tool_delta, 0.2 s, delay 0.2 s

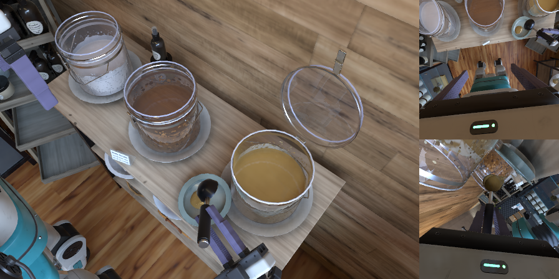R -37 731 230, -57 -19 80, -70 61 -36, 26. L -342 437 384, 0 100 0, 75 0 -66, 128. Camera 886, -4 86 51, 100 4 0

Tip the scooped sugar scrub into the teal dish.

R496498504499501500474 L499499500
